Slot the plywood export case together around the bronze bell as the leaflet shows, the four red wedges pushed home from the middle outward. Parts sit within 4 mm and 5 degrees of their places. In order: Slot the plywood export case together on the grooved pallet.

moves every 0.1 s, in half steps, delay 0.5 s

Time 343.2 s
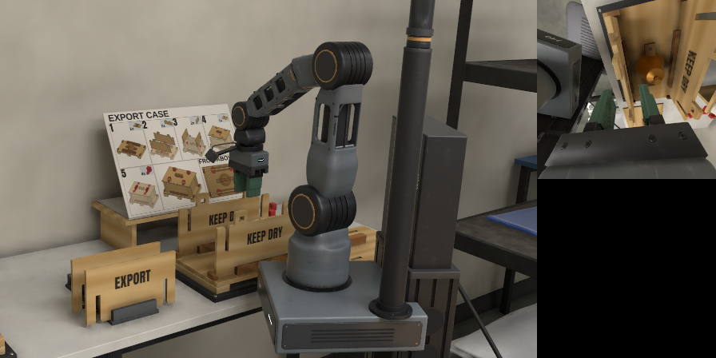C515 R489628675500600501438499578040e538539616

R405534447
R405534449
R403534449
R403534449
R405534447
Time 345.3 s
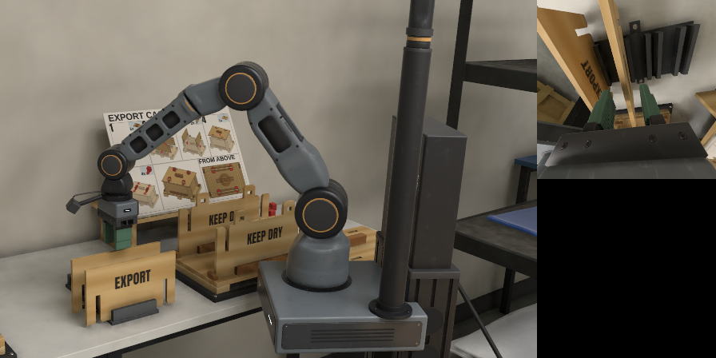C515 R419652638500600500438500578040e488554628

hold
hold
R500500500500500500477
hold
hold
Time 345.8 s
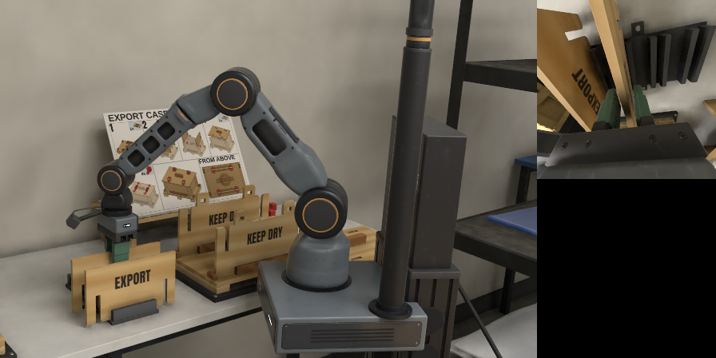C515 R419661637500600500438501578023e484557629

hold
hold
hold
R500486500
R500470500
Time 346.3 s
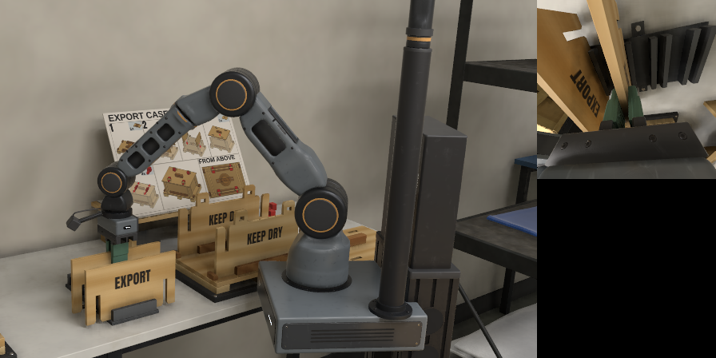C515 R419662637500600500438500578009e484557629

R500454500500502500500
R500444502500504500500
R507442507500514500500
R517444513500526500500
R524454518500532500500
R524462518500536500500
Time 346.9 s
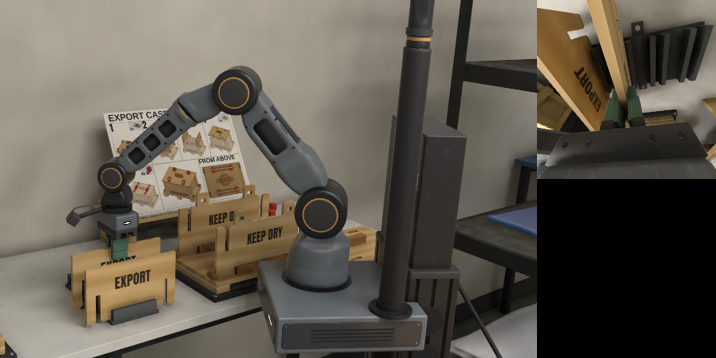C515 R419658637500600500438501578009e485556629

R524466518500538500500
R524466520500538500500
R526466522500536500500
R529466523500536498500
R531466527502538498500
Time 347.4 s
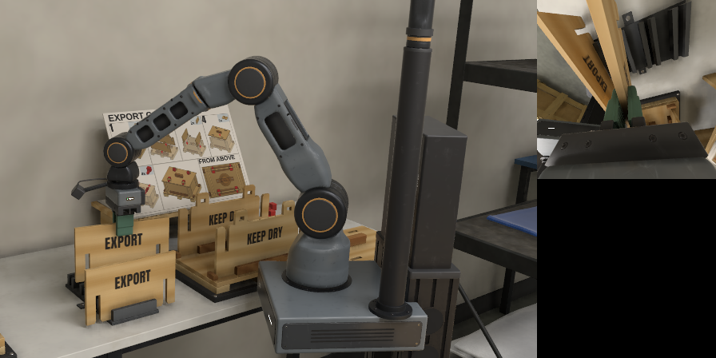C515 R422644640500600500454500589009e493551628

R532466529502538500500
R534466530500538500500
R539464533500536500500
R541464537500536500500
R544466539500538500500
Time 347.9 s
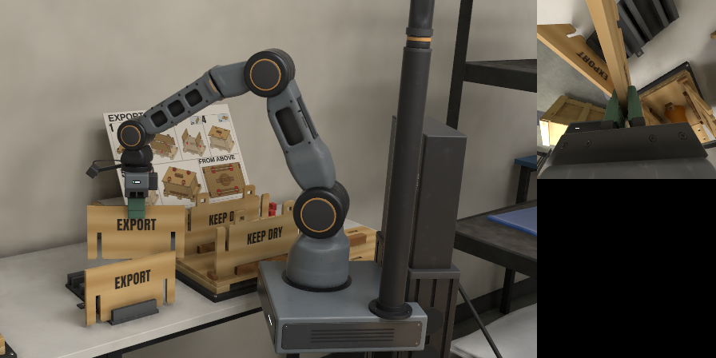C515 R429635646500600499487501599009e502546629

R545466543500538500500
R547466544502538500500
R550464548502536500500
R552464549500536498500
R554464551500538498500
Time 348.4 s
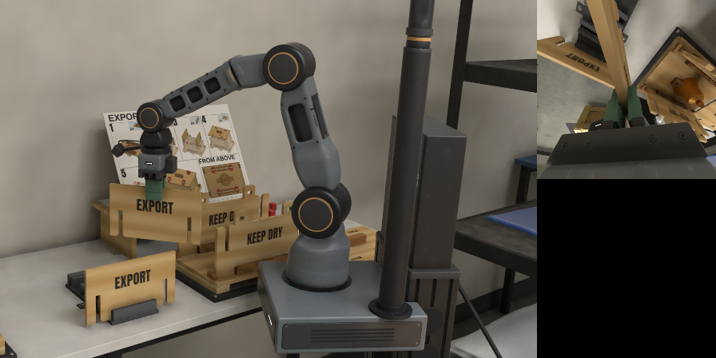C515 R439626654500600500521500598009e512542629

R555464553500538500500
R555464553502536500500
R555470553502536500500
R545496545500532500500
R535526534500524500500
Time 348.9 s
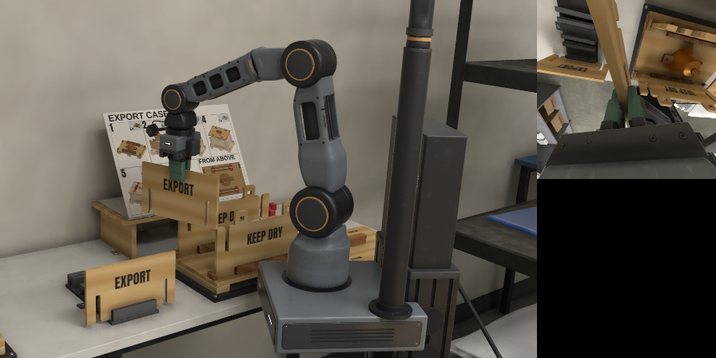C515 R452617667500600500552500585009e522540628

R518538519
R507534507
R500518500
hold
R500498498500502500500
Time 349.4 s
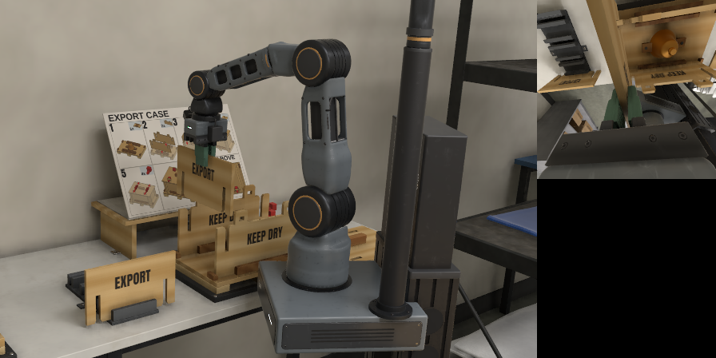C515 R466612679500600500576500565009e528539626

hold
R500500500500500500500
hold
R500504502
R500508500
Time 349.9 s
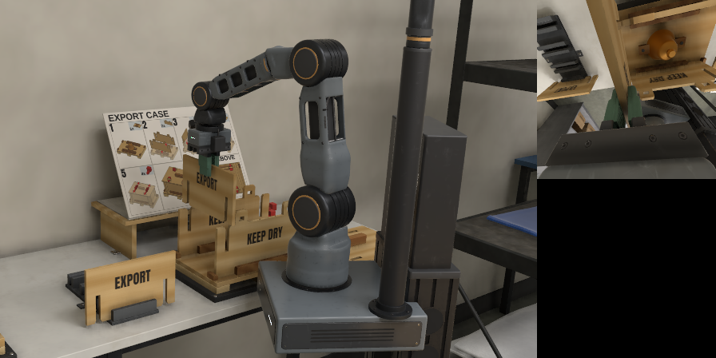C515 R467618681500600500578500562009e527539628

R498514500500498500500
R498516500
R500522500
R500530500
R500542500
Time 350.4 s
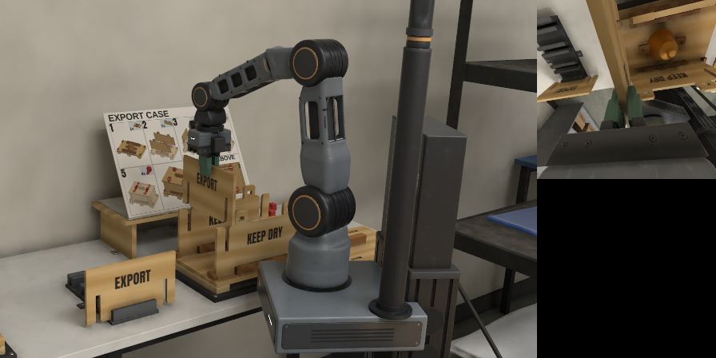C515 R467619681500600500578500562009e527540628

R500550500
R502552500
R500548500
R500542500
R500538500
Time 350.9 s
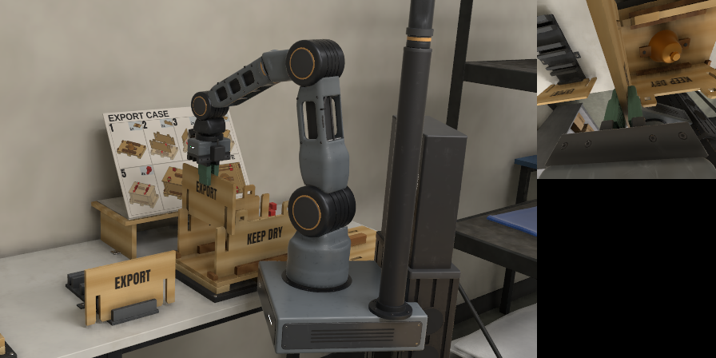C515 R467625681500600500578500563009e525540629

R500542500
R500548500
R500552500
R500548500
R500538500
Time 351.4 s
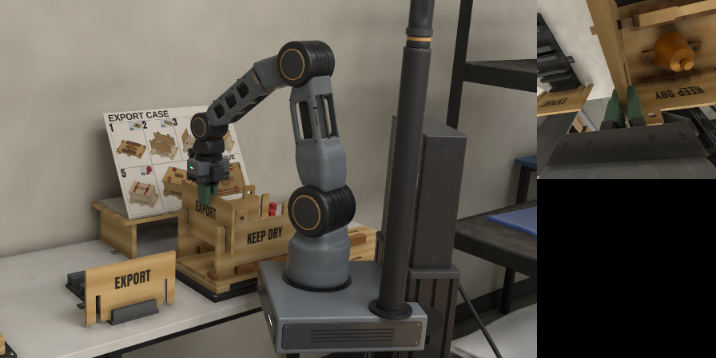C515 R467638681500600500578500563009e521541634

R500526500
R500512500
hold
hold
R500502500498500500521
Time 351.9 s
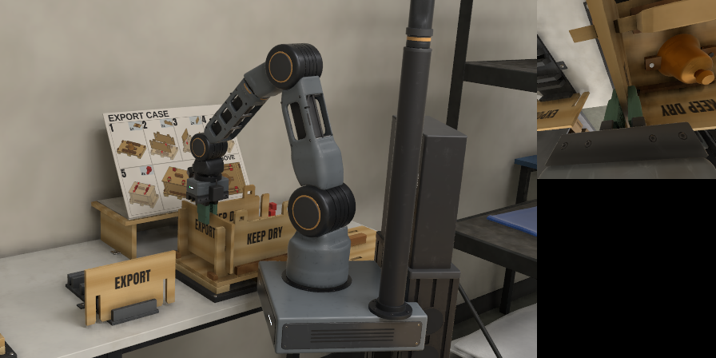C515 R467651681500600500578500563009e515543639

hold
R500502500500500500500
hold
hold
hold
hold
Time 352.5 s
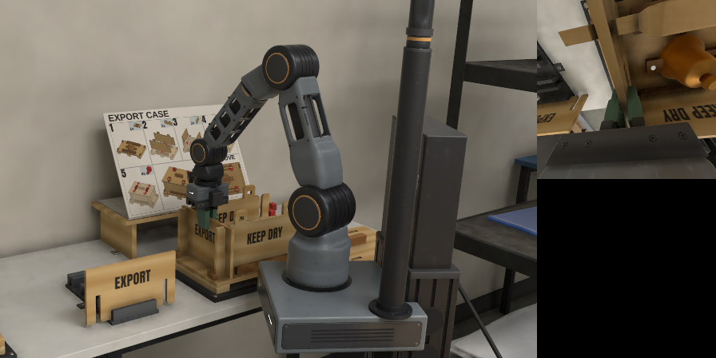C515 R467653681500600500578500563009e513544640

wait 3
R500486500
R500470498
R496448491500494500500
R488436482500486500511
R480454469500474500500
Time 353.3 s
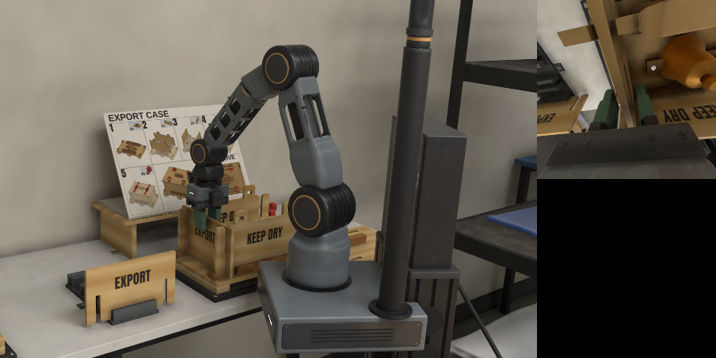C515 R467653681500600500578500563030e513544640

R474484458500466500500
R469504453500462500500
R468506451500462500500
R468506451498464500500
R469506453498464500500
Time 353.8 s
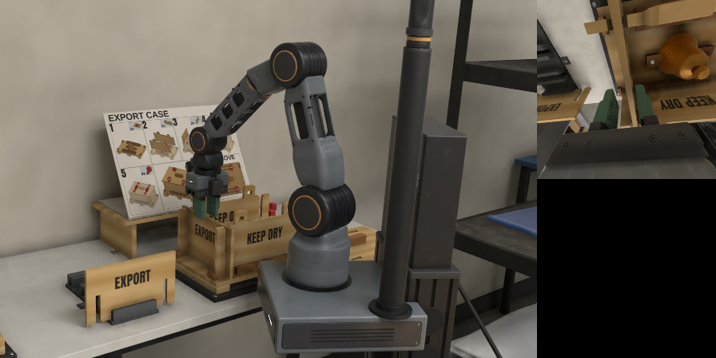C515 R466644679500600500575500566030e518542636

R469506453500462500500
R468506451500462500500
R468506451500462500500
R469504453500462500500
R469504453498462500500
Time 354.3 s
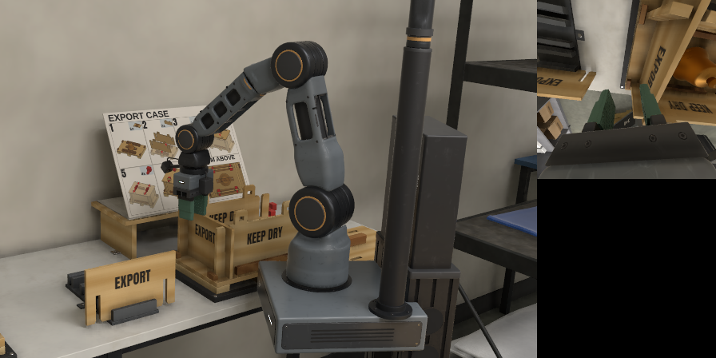C515 R458642667500600500550500587041e517542632

R469506453498462500500
R471506453500464500500
R471506453500464500500
R468506451500462500500
R468506451498462500500
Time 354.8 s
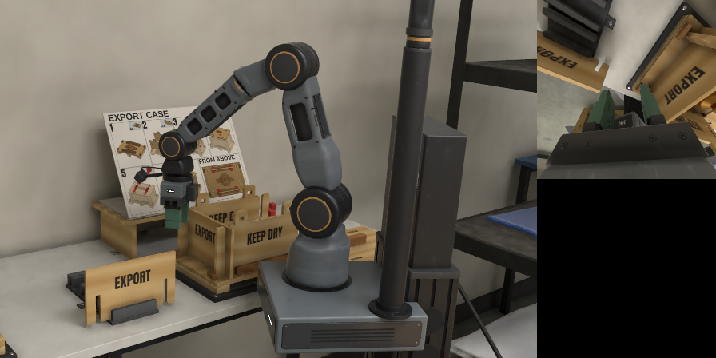C515 R450644655500600500517500598041e513542630

R469504453498462500500
R469504453500462500500
R469506453500462500500
R469506453500464500500
R472506456498466500500
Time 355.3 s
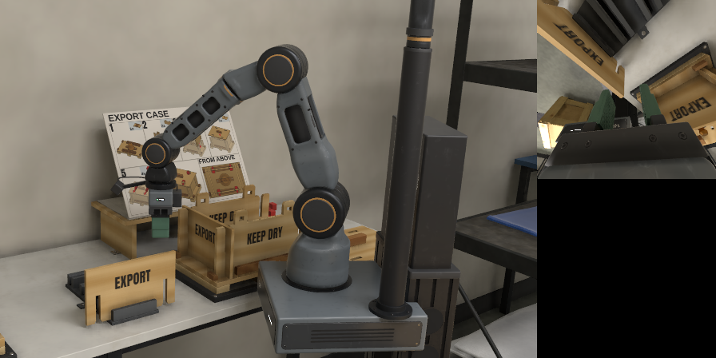C515 R442645642500600500483500599041e508544628

R474510460498470500500
R483518473500480500500
R492524487500490502500
R499518496
R500508500
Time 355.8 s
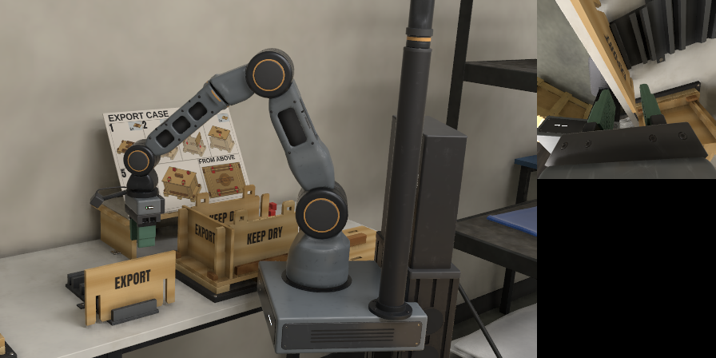C515 R433647630501600500451500587041e501546624

hold
hold
R500510500500500500493
R500522500
R500534500
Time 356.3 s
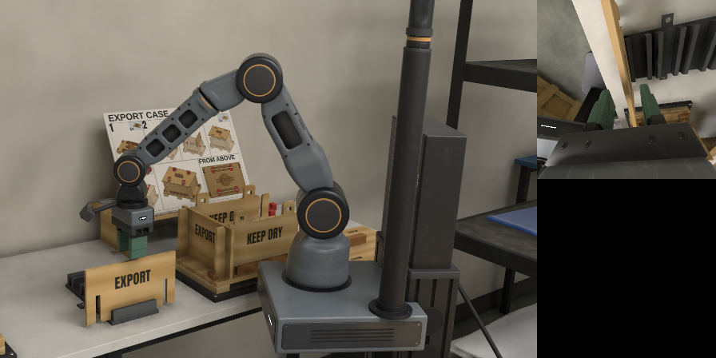C515 R430651624500600500438500578041e496548623

R500538502500500498500
R500534502500500500489
R500526500500500500500
R502514500
hold
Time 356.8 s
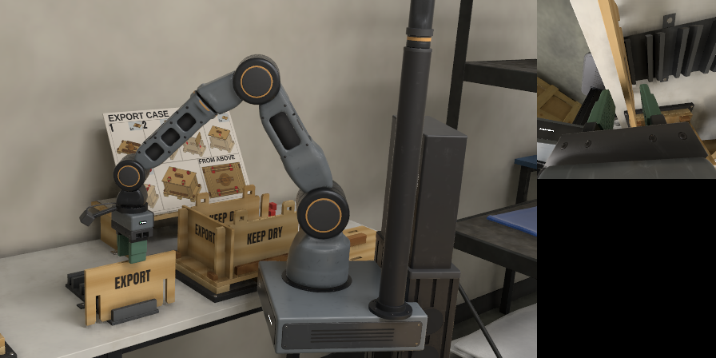C515 R429654624500600500438500578038e495549623

R500500500
R500500500500500500477
hold
hold
hold
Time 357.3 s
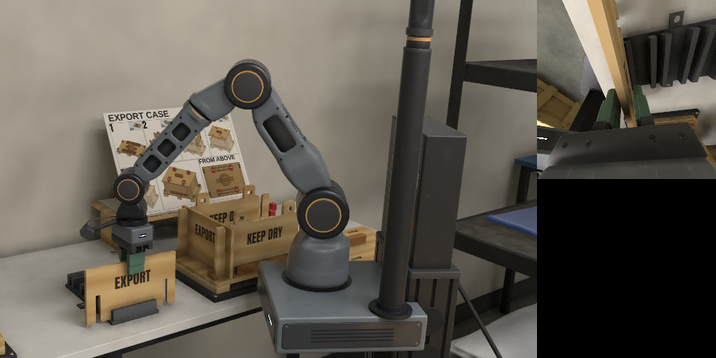C515 R430661624501600500438501578023e491552623

hold
hold
R500486500
R500470500
R500452500
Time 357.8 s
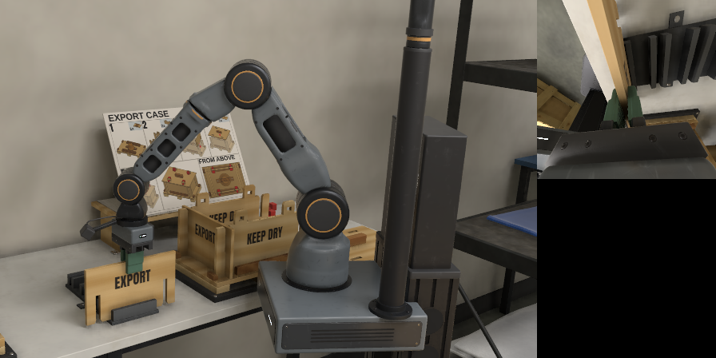C515 R430661624501600500438501578009e491552623

R505440503500502500500
R521428516500512500500
R540422531500522500500
R557422542500528500500
R564426547500534500500
R568428550500536500500
R571428552500536498500
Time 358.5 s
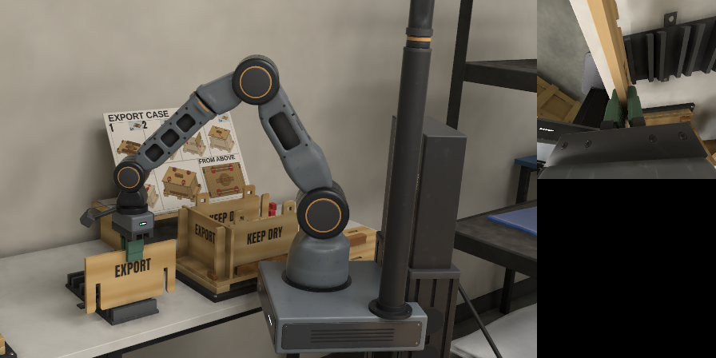C515 R430652624501600500438500578009e496549623

R571430552500536498500
R569432554502536498500
R568436559502536500500
R571440562500538500500
R572446568500538498500
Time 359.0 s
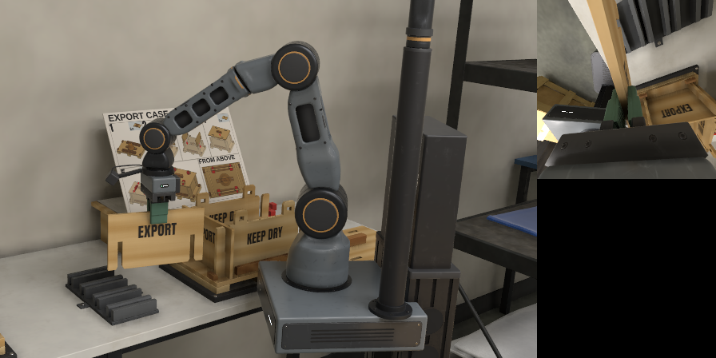C515 R444633634500600500460500592009e518541624

R570452572502538498500
R569460577502538498500
R568466581502538500500
R567474585500538500500
R567480587500538498500
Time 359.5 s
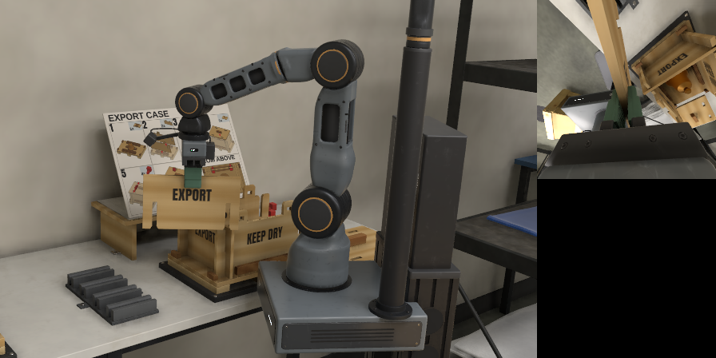C515 R462615649499600499492501600009e538539620

R566488591502536498500
R564494594502534500500
R560500595502534500500
R560502595502534498500
R561504596502534498500
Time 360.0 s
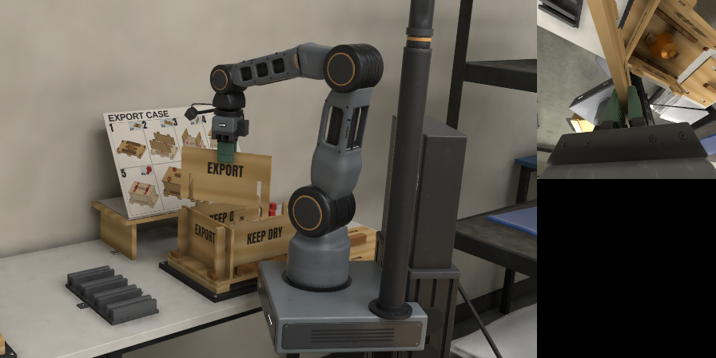C515 R480605669499600499525501597009e543540614

R561506596500534500500
R558512595500534500500
R556522591502532500500
R544544573502526498500
R532562551500518498500
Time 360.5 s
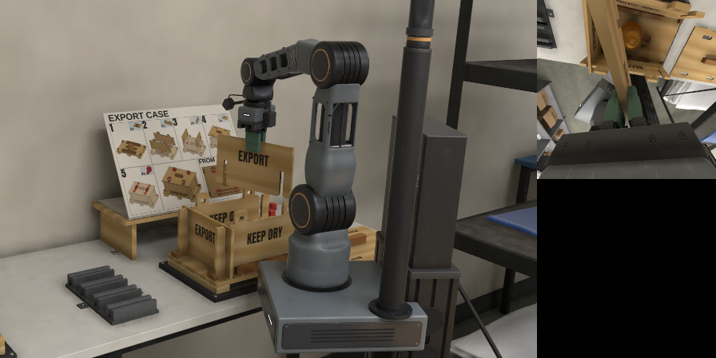C515 R497604692500600499554501584009e536539618

R517560527
R506544511
R500522502502500500500
R500508500
hold
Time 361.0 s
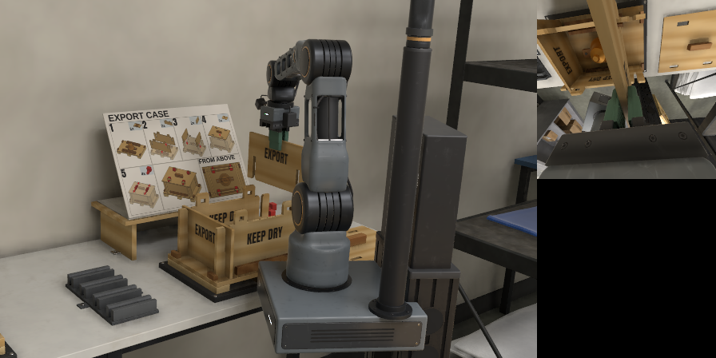C515 R511609715500600499575501566009e531540634

hold
R502504500
R502510498498502502500
R502518498
R502524500
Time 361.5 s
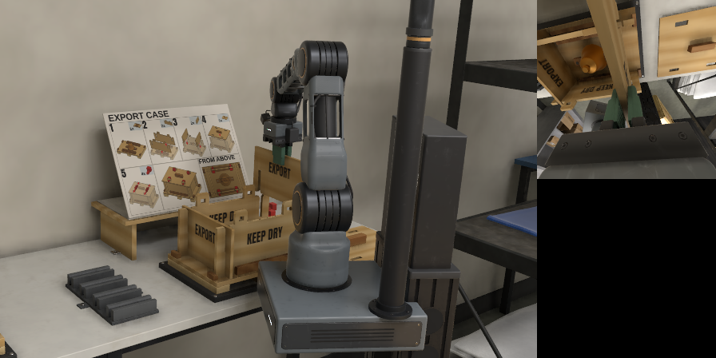C515 R514618719500600500578500563009e530541640

R500536500
R500546500
R500554500
R500554500
R500550500
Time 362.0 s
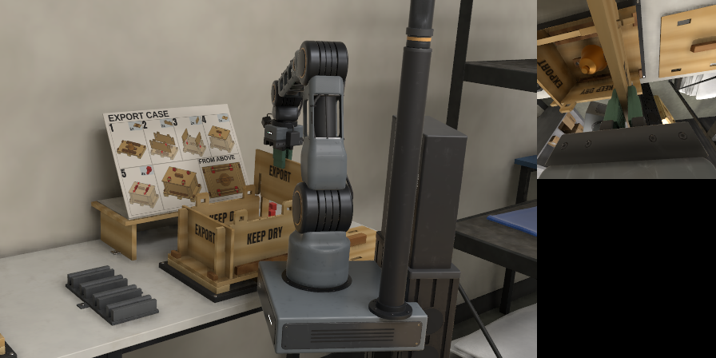C515 R514621718499600499578501562009e530541640

R498542500
R500544498
R500550498
R500554500
R500552500
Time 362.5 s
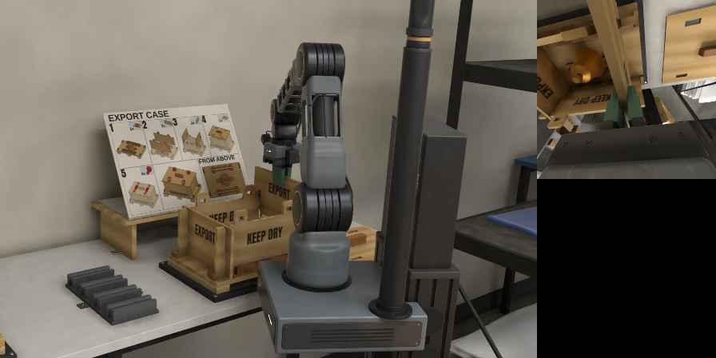C515 R514634718499600499578501562009e529543645

R500542500
R500530500
R500514500
hold
hold
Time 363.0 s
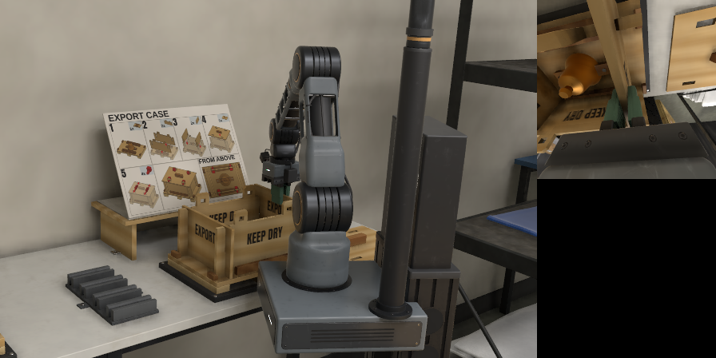C515 R514647718499600499578501562009e528545652

R500502500500500500521
hold
hold
hold
hold
hold
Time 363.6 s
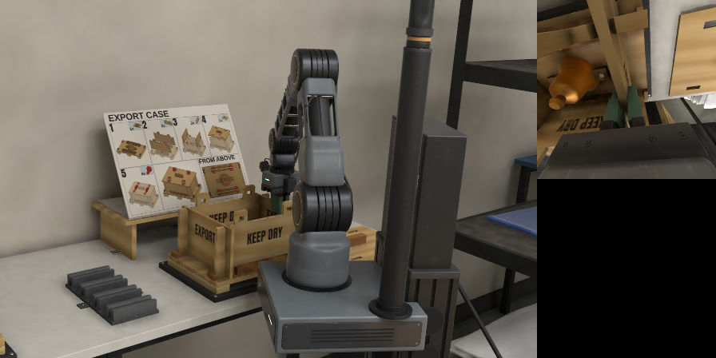C515 R514653718499600499578501562009e527547656

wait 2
R500484500
R500468500
R504442501502496500500
R511428506500492500500
R525446516500480500500
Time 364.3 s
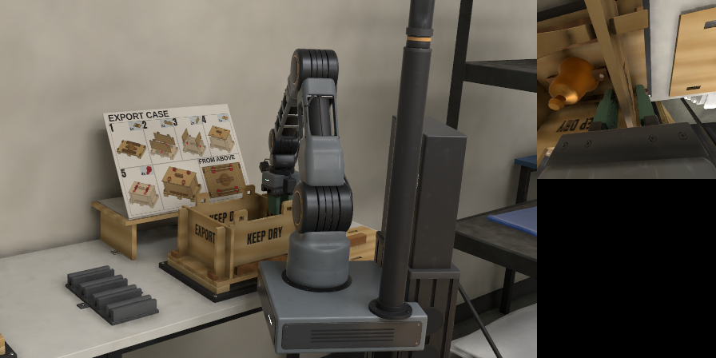C515 R514653718499600499578501562030e527547656

R539482525500468500519
R548512530500462500500
R550528529500462500500
R550534529500464498500
R551534531500464498500
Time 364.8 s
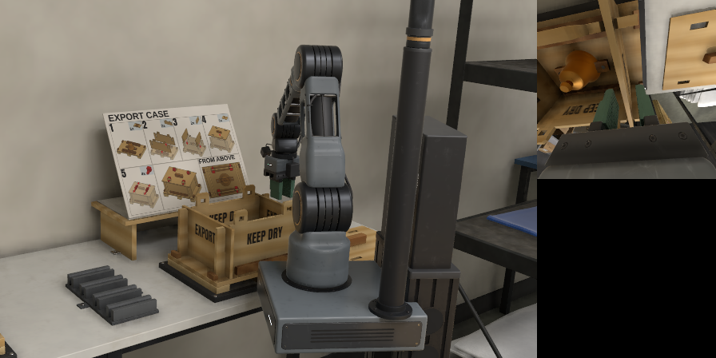C515 R516640719499600500576501565030e529544650

R549532532502462500500
R548534530502462500500
R548534530502462500500
R550534529500462500500
R550532529500462500500
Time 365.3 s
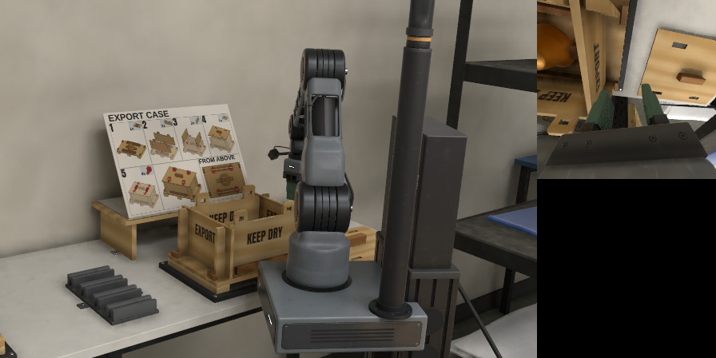C515 R528645727500600499550501586049e532547656

R550532529500462500500
R549534532502462498500
R549534532502462498500
R548532530500464500500
R550532529500464500500
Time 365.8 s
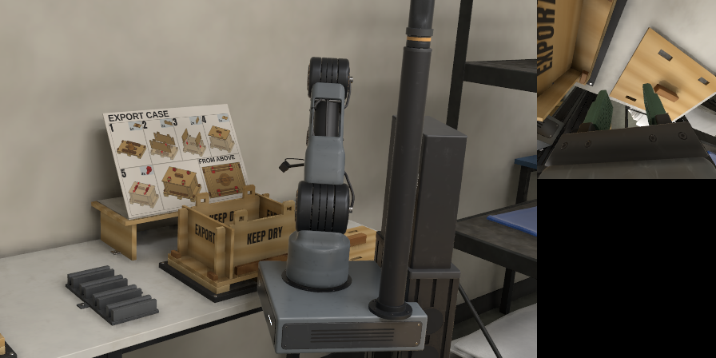C515 R541654734499600499518501598049e536552666

R550534529502462500500
R550534529502462500500
R548532530500462500500
R548532530500464498500
R546532528502466498500
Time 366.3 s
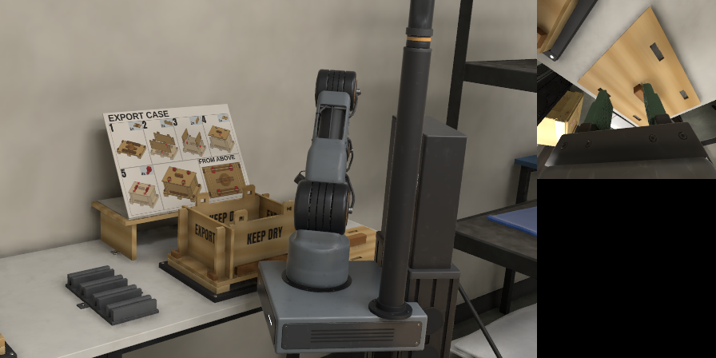C515 R554663742500600499484501599049e542560675

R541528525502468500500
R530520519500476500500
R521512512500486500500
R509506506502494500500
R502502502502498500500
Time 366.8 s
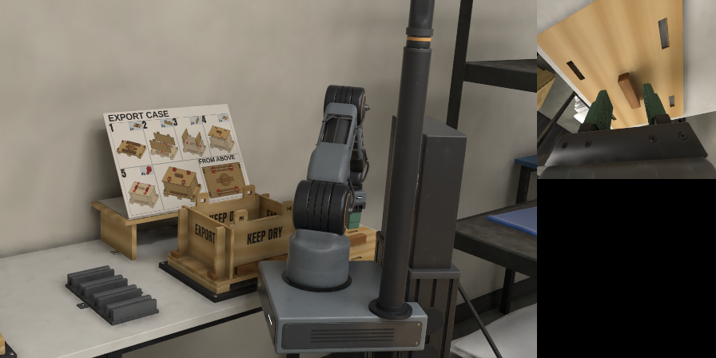C515 R568672750500600499451501587049e549571683

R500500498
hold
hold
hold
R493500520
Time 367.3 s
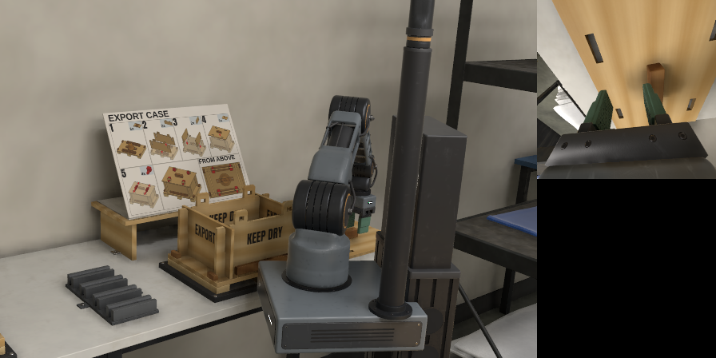C515 R573676754500600500438500579049e553577686

R485500539
R476504559500498500500
R472508566
R481526548
R490542524500500500487
R499546506
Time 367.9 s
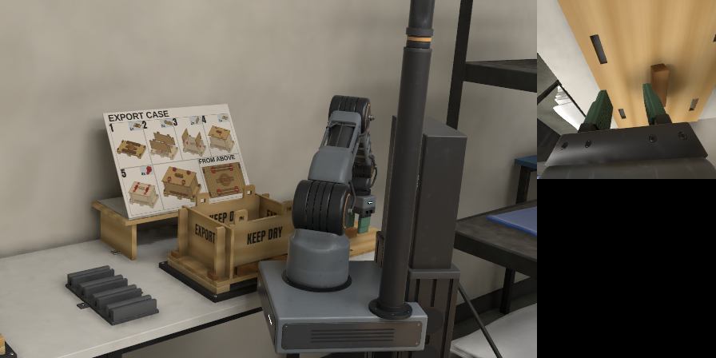C515 R573675755500600501438500579049e553578687

R500540502
R500524500
hold
hold
R500500500500500500464
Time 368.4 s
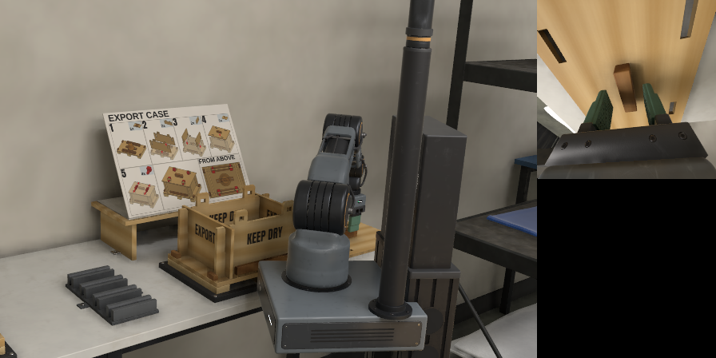C515 R568681767500600500438500578049e551591694

R500500500
hold
hold
hold
hold
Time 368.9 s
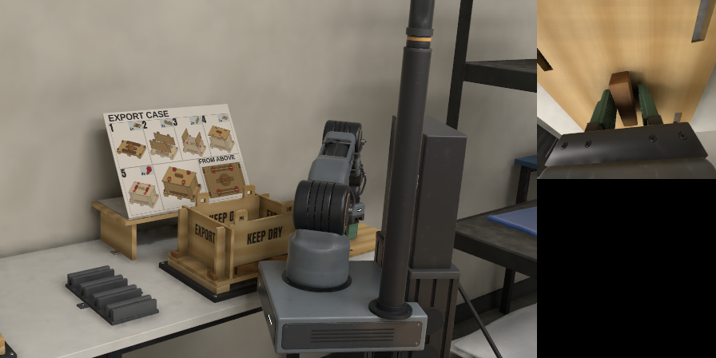C515 R568686767500600500438500578036e551595695

hold
hold
hold
R498498500
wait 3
R500484500
R500466500
R502438500
R500414498
R500396498
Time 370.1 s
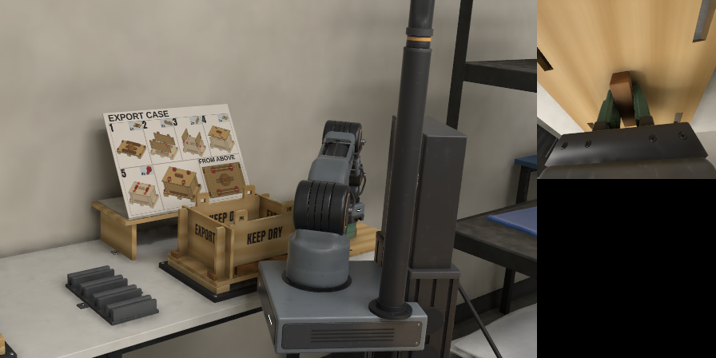C515 R568686767500600500438500578022e551595695

R500390498
R498390498
R493390495
R483392483
R470400471
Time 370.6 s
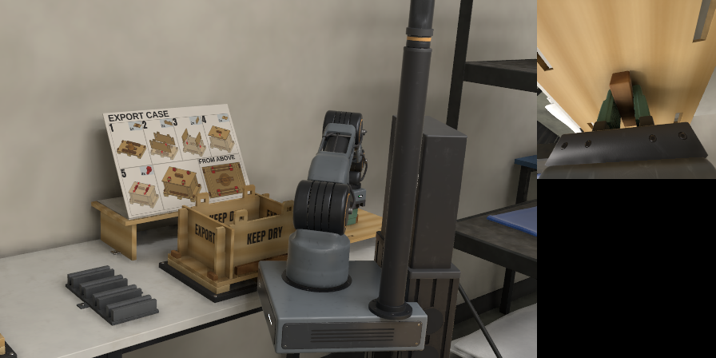C515 R568672767500600500438500578022e550588693

R451416456
R437432445
R427452434
R422470431
R419484428
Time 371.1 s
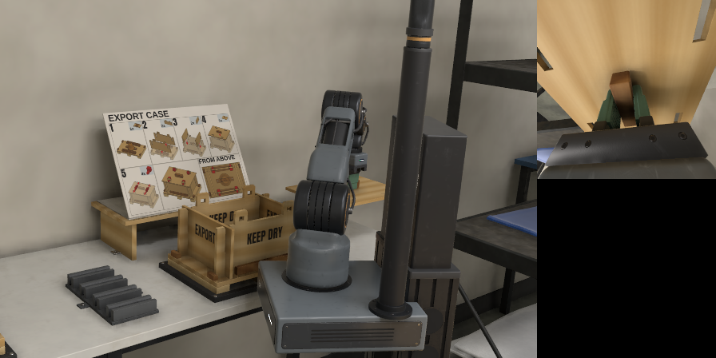C515 R566644765500600500438500578022e548574686

R417488428
R417490426
R417490426
R419490426
R417490426
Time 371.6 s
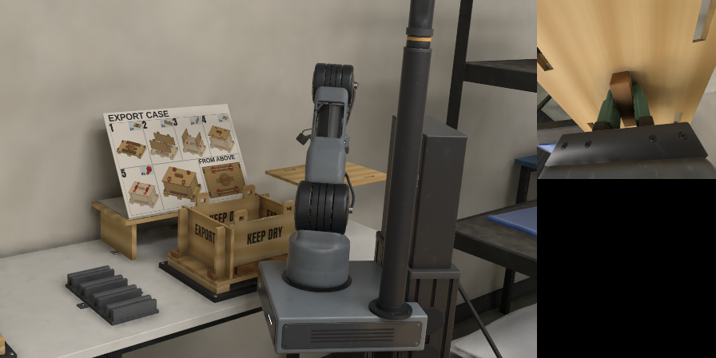C515 R548631750500600501438500578022e540556671

R417490426
R417490428
R417490428
R417492428
R417492426
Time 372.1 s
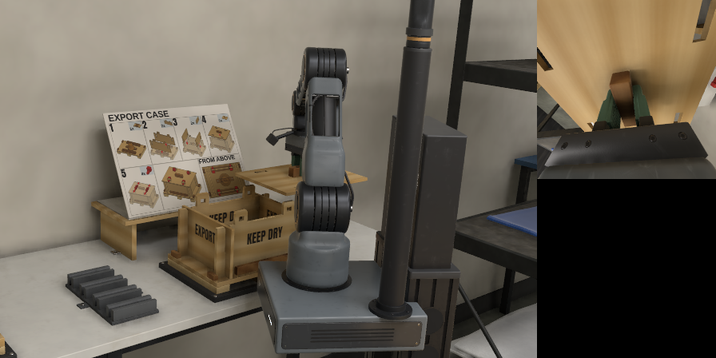C515 R527628731500600501438500578022e532546654

R419494428
R429506436
R441522448
R464530470
R486530488
